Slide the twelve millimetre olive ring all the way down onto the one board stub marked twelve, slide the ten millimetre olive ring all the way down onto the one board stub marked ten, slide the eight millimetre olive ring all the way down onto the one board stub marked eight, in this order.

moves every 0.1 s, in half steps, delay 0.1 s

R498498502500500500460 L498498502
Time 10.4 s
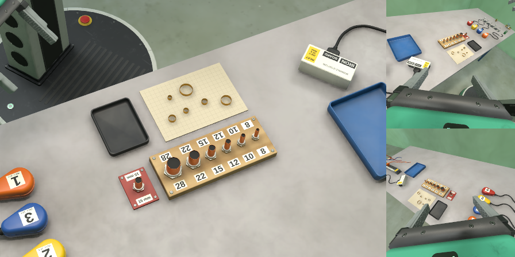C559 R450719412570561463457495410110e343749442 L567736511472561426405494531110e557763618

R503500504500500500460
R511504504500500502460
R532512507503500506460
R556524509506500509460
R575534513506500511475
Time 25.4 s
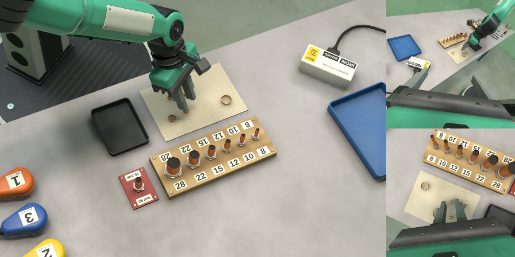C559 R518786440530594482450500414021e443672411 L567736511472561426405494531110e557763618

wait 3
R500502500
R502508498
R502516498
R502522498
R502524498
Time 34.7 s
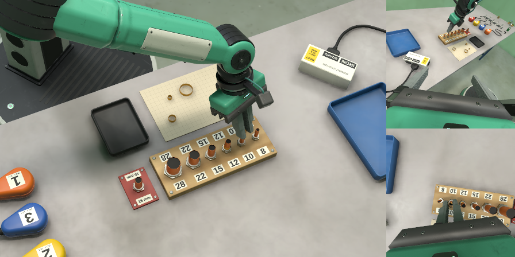C559 R548778419525594475430500429011e452682415 L567747511472561426405494531110e557774618

Re502510502 L498508502e500512498
L498508502e500512498
L496510503e500512498
L498510500e500512498
L498510500e500512498
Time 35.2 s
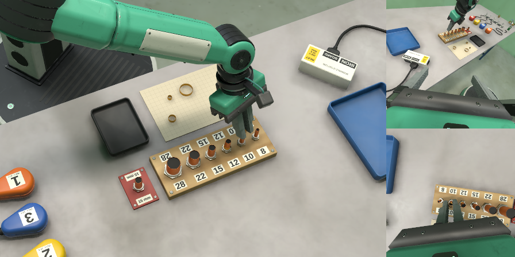C559 R548778419525594475430500429011e451683415 L567750511472561426405494531110e557777618

L498510500e502512498
L498510502e500512498
L498510502e500512498
L498508502e500512498
L498510500e502512498
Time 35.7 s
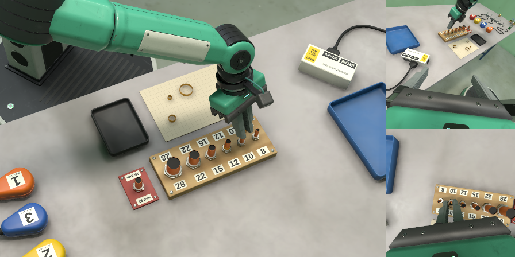C559 R548778419525594475430500429011e450685415 L567754511472561426405494531110e557780618

L498510500e502510498
L498510500e500512498
R500498502502500500500 L498508502e500512498
L498508502e500512498
L498510502e500512498
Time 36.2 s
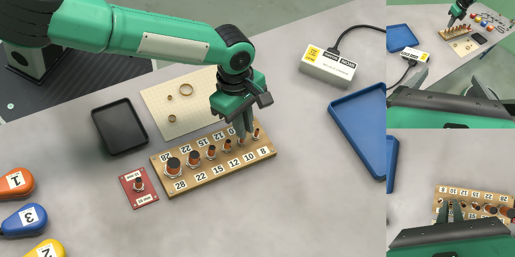C559 R548778419525594476430500429011e449687415 L567756511472561426405494531110e557783618

L498510500e500512498
L498510500e500510498
Re503508504 L498508500e500510498
L498508502e500512498
L498508502e500512498
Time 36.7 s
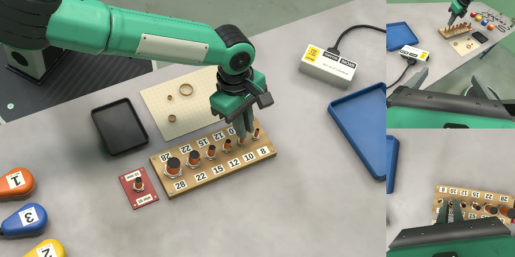C559 R548778419525594476430501429011e448689416 L567759511472561426405494531110e557786618

L498508500e500510498
L498508500e500510498
L498508502e500510498
L498508502e500512498
L498508502e502510498
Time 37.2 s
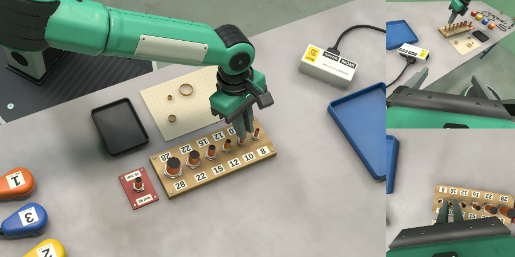C559 R548778419525594476430500429011e448690416 L567762511472561426405494531110e557788618

L498508500e502508498
L498506500e500508498
L498506500e500508498
L498506502e500508498
L498506502e500508498
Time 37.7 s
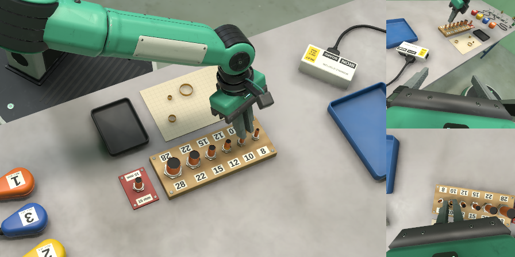C559 R548778419525594476430500429011e447692416 L567764511472561426405494531110e557791618

L498506502e500508498
L498506500e502508498
L498506500e502508498
L498504500
L498504502
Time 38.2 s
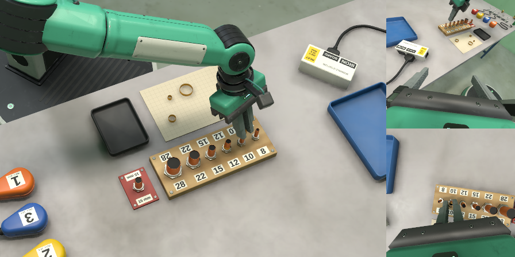C559 R548778419525594476430500429011e447693416 L567766511472561426405494531110e557793618

L498504502
Re504510501 L498504502e500508498
L498504500
L498504500
hold
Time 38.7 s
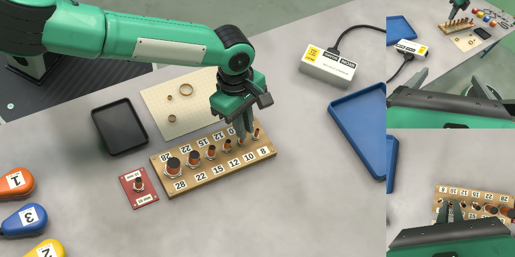C559 R548778419525594476430500429011e446694416 L567768511472561426405494531110e557794618

Re504508501 L498502502e502506498
hold
L500502500
hold
L498502502
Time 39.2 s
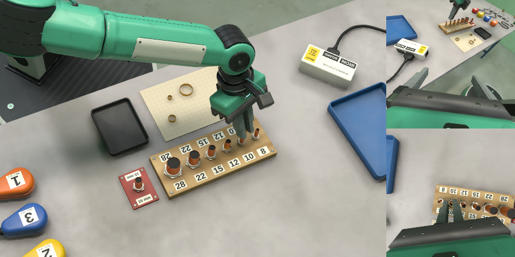C559 R548778419525594476430500429011e446695416 L567768511472561426405494531110e557795618

hold
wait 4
R498500500
R498504500
R500506500
R500508500 L498500500
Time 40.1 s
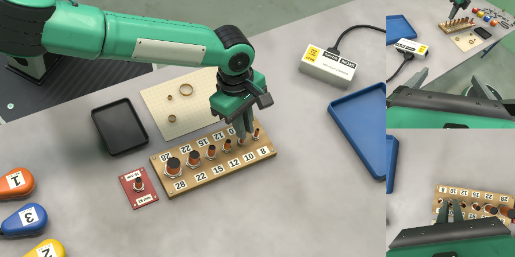C559 R548778419525594476430500429011e446695416 L567769511472561426405494531110e557795618

R498506502
R498504502
R498502502
R498504500
R498504500
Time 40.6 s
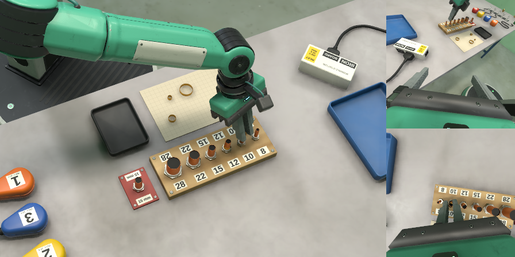C559 R548780419525594476430500429011e447695416 L567769511472561426405494531110e557795618

R498504500
R498504502
R498506502
R498508500
R498510500
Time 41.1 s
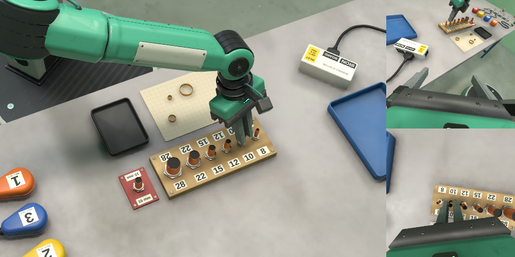C559 R548782419525594476430500429011e447696416 L567769511472561426405494531110e557795618

R498510500
R498508502
R498508502
R498508500
R498510500
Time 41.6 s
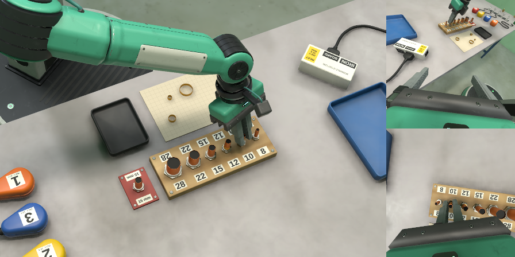C559 R548785419525594476430500429011e448697416 L567769511472561426405494531110e557795618

R498508502
R498504502
hold
R498502500
hold
hold
R498498500 L498498500
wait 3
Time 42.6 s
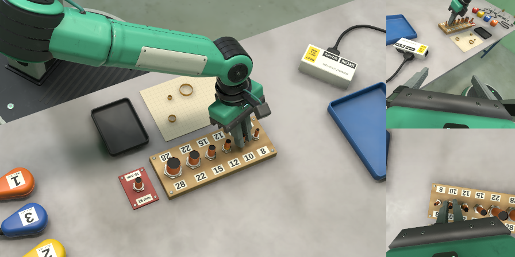C559 R548786419525594476430500429011e449697416 L567769511472561426405494531110e557795618

R498498502500500500510
R498498502500500500509
hold
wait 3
R498492500
R496482503500500500497
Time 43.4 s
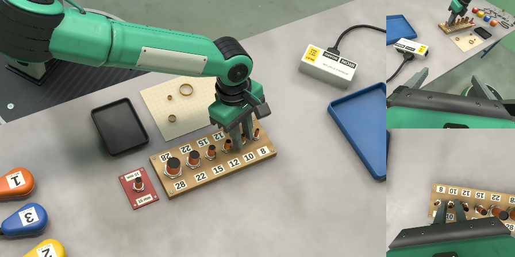C559 R548786419525594476430500429020e449697416 L567769511472561426405494531110e557795618

R489460508
R477440518
R455440534498498500500
R436454550498494500500e446474495
R425472558500490500500
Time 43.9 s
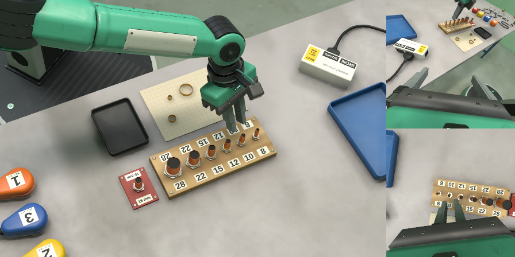C559 R541775423525594476430500428017e443692417 L567769511472561426405494531110e557795618

R421486560500488500500
R421500562500488500500
R421510562500488500500e452500490
R423520560500488500500e459508489
R428530555500488500500e468510489
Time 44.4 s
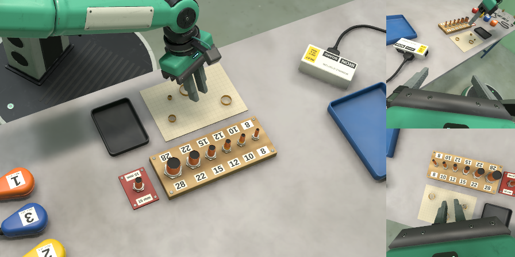C559 R521774439528593478438500421017e427688415 L567769511472561426405494531110e557795618

R441538545500490500500e484512491
R457542534500492500500e496516490
R473540521
R488532510
R495518505500498500500
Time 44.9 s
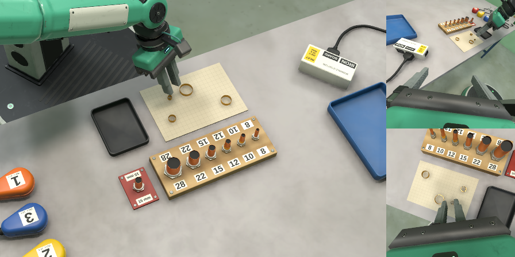C559 R510783447530593479444500417017e422691413 L567769511472561426405494531110e557795618

R496508503
hold
hold
hold
R500502500
R500508498
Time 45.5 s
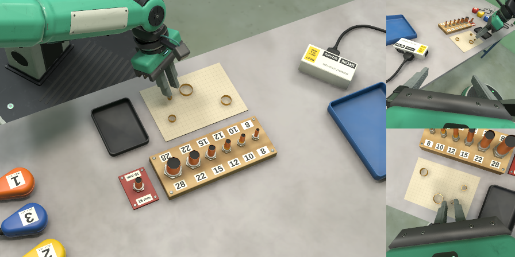C559 R509786447530593480444500417017e423692412 L567769511472561426405494531110e557795618

R499518496
R499522496
R500522498
R500518500
R498512502
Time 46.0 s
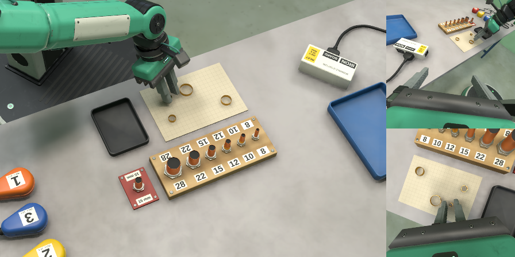C559 R510791446530593480444500417017e425694411 L567769511472561426405494531110e557795618

hold
hold
R498498500
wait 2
R500498500500500500497
R500498502500500500496
R498498502500500500497
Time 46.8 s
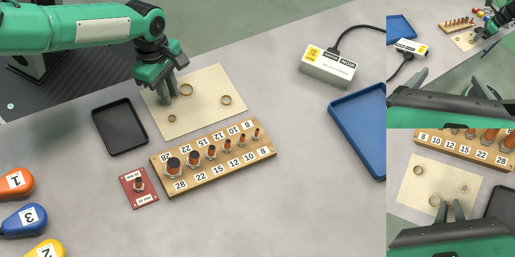C559 R510793446530593480444500417014e426695411 L567769511472561426405494531110e557795618

hold
R498498500500500500497
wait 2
R498500502
R498502502
R498504502
hold
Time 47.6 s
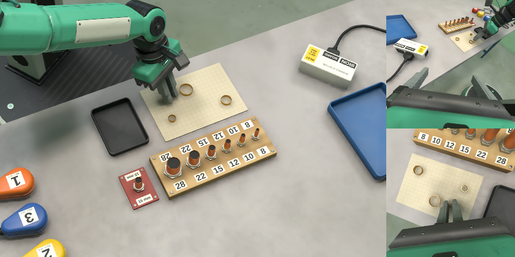C559 R510793446530593480444500417010e426695411 L567769511472561426405494531110e557795618

hold
R500494500500500500495
R502482500500500500495
R513456494500502500495
R530434485500506500500
R552430473500508500500
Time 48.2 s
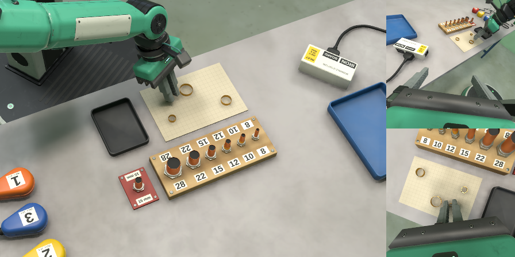C559 R511789446530593479444499417009e425693412 L567769511472561426405494531110e557795618

R572440461500510500500e533484515
R587454452500512500500e551492513
R591468450500512500500e562498516
R593480449498512498500e570502516
R589488452498512498500e572510516
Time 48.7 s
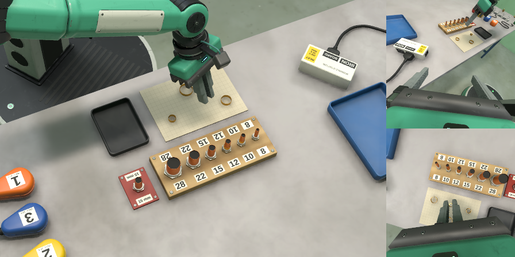C559 R528776437527594478437500422009e433688416 L567769511472561426405494531110e557795618

R584496455500510498500
R576504458500510498500e565526511
R561510467498508498500e555540501
R546518474e543552491
R528520483e527546489
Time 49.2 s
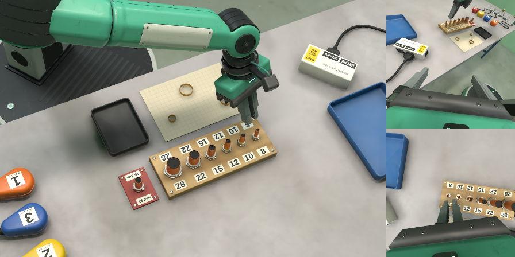C559 R550774425525594475430500429009e450694419 L567769511472561426405494531110e557795618

R513518492e517530493
R502510498e510516496
R498504500
hold
hold
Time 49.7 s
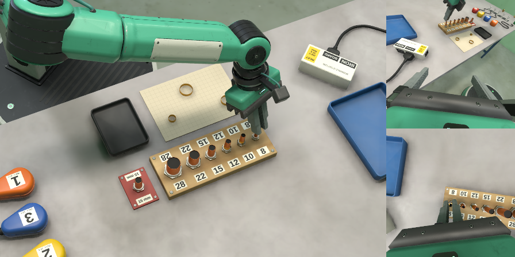C559 R555779422525593474429500429009e453700417 L567769511472561426405494531110e557795618

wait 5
R500498502
hold
R498500502
R498500502
R498500502
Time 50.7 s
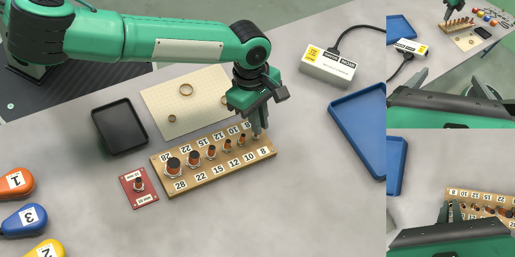C559 R556779422525593474429500429009e453700417 L567769511472561426405494531110e557795618

R498502502
R498502500
R498502500
R498504500
hold
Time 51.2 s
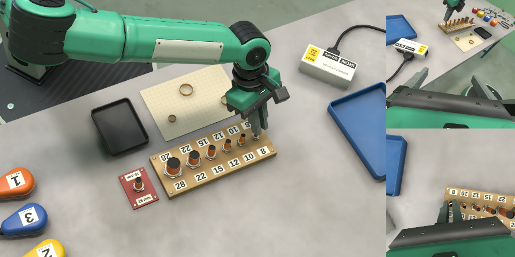C559 R556780423525593474430500429009e453700417 L567769511472561426405494531110e557795618

R498508502
R498512502
R498514502e508516497
R498498500e506504501
Re504502501
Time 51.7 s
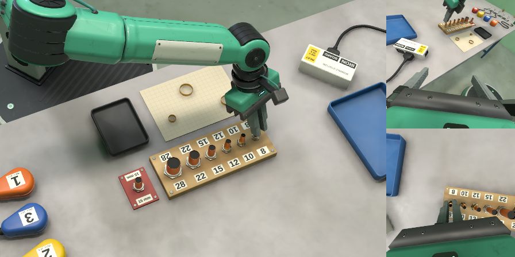C559 R556781423525593474429499429009e454701417 L567769511472561426405494531110e557795618

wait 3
R500498502
hold
hold
R498500502
R498502502
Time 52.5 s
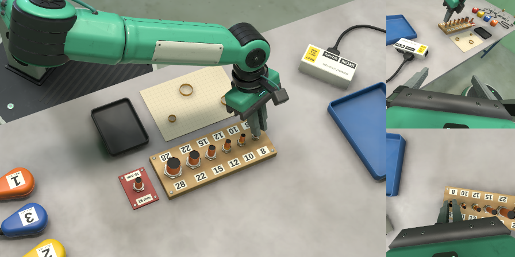C559 R556781422525593474429499429009e454701417 L567769511472561426405494531110e557795618

hold
R500504502
R500506502
R500508502
R498496502
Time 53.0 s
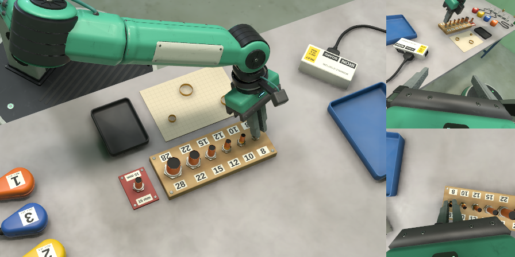C559 R556782422525593474429499429009e454701417 L567769511472561426405494531110e557795618

hold
hold
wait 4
R500498500
R500500500
R500502500
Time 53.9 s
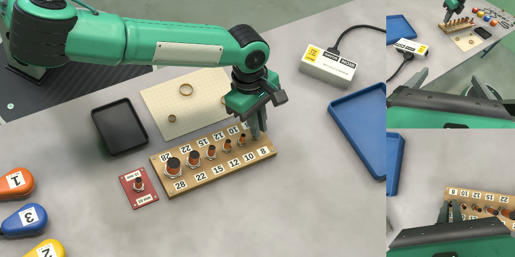C559 R556782422525593474429500429009e454701417 L567769511472561426405494531110e557795618

R500504500
R498504500
R498506500e506514497
R498508500
R498510500
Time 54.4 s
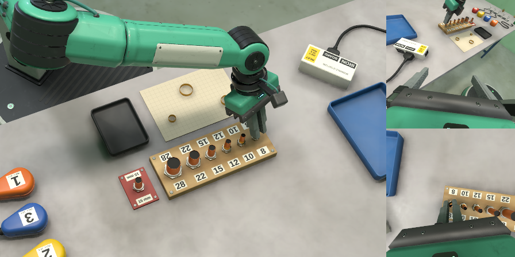C559 R556784422525593474429500429009e454702416 L567769511472561426405494531110e557795618

R498510502
R498510502
hold
hold
hold
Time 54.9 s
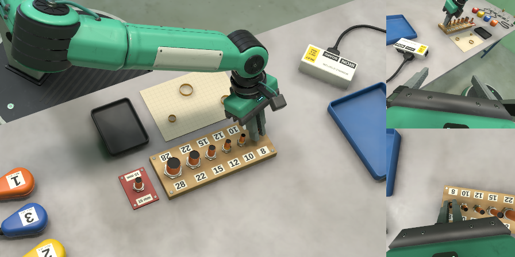C559 R556786422525593474430500429009e455703416 L567769511472561426405494531110e557795618

R498498500
R498500500
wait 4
R498502500
hold
hold
R498502500500502500510
R498502500500502500509
hold
hold
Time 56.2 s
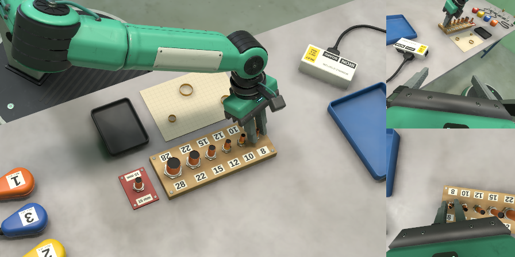C559 R555787422525593474429500430018e455703416 L567769511472561426405494531110e557795618

R498494502
R498488502
R498476502
R495452505e490488500
R488428510e482478501
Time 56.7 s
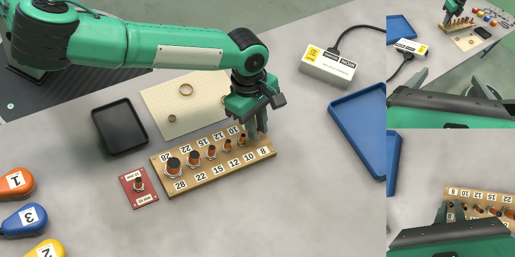C559 R556784423525593474429500430018e454702416 L567769511472561426405494531110e557795618

R477414520e476466504
R471414529e473462507
R464418537e471464507
R460426539
R464438537
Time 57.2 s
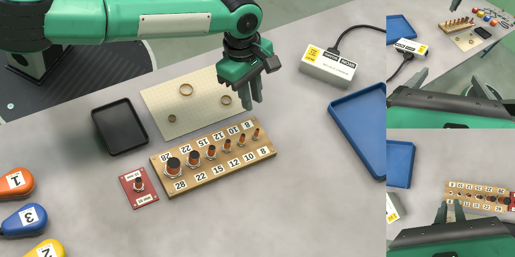C559 R549763429526593474429500430018e446694417 L567769511472561426405494531110e557795618

R469452532
R481472520
R490486510
hold
hold
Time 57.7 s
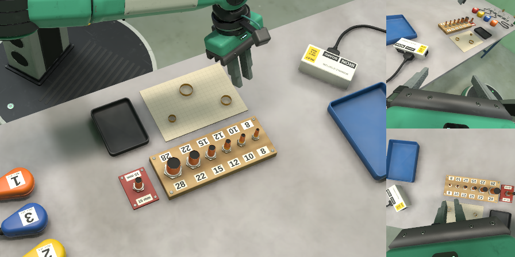C559 R543754435525593474429500430018e441688419 L567769511472561426405494531110e557795618

hold
hold
hold
hold
hold
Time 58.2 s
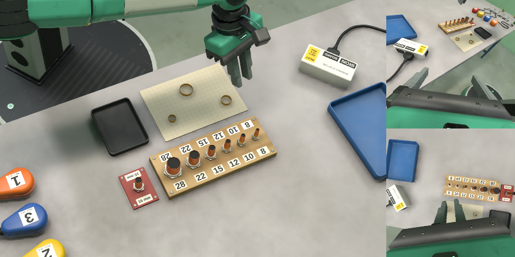C559 R543754435525593474429500430018e441688419 L567769511472561426405494531110e557795618

hold
hold
hold
hold
hold
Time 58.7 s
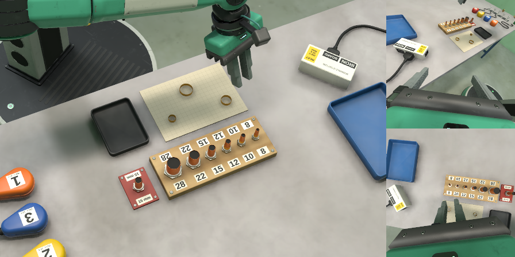C559 R543754435525593474429500430018e441688419 L567769511472561426405494531110e557795618

done
